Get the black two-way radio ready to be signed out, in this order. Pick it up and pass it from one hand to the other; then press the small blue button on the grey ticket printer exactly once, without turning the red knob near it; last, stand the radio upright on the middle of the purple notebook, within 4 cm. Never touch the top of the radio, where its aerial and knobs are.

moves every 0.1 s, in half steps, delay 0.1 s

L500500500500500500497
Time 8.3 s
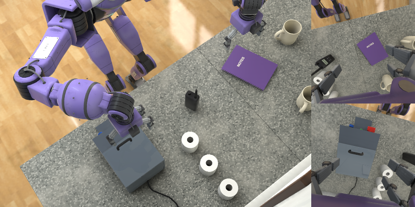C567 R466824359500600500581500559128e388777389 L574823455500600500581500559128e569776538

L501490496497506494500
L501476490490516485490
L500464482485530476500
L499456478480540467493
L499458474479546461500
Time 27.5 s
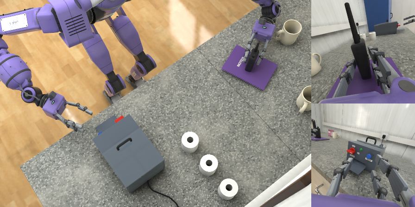C567 R413861387590510457456500410064e311830480 L595868458460517410408500540052e572799553

hold
hold
L503500506500500500508
L511500524
L519494543502500500518
L524484560
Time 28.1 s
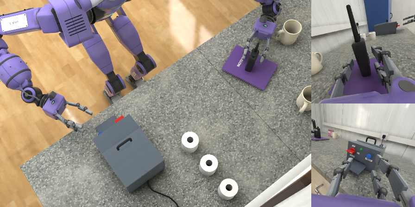C567 R413861387590510457457500410064e311830480 L596868460460517410408500540061e572799554

L528474566500500500500
L526468562
L524468551
L517474537
L509484521
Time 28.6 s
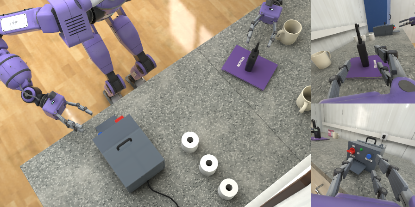C567 R413861387590510457456500410064e311830480 L603860478461518410408500540079e569796561

L505492509
hold
hold
hold
hold
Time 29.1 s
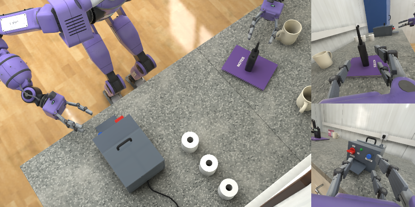C567 R413861387590510457457500410064e311830480 L604858480460518410408500540079e568795562

hold
hold
hold
hold
hold
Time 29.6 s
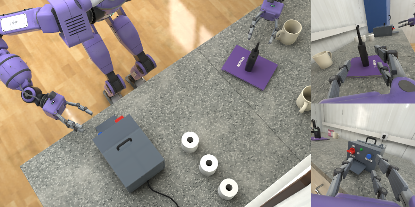C567 R413861387590510457457500410064e311830480 L604858480460517410408500540079e568795562

done
